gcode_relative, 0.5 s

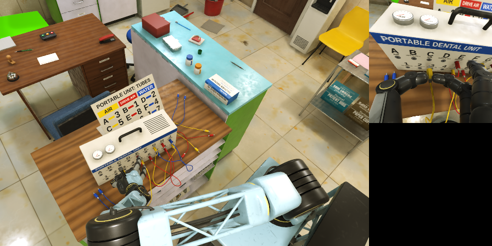R 644 229 157, 74 -24 -63, -22 -97 11, 7, tips 0 -17 159, 30 95 177, 0 13 160, -30 97 175. Base. Camera 147 449 1303, 36 -47 -80, -70 -71 9

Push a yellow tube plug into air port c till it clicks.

G91 G1 X23.9 Y-6.5 Z-32.2 A0.0 B0.3 C-0.6 S0.0
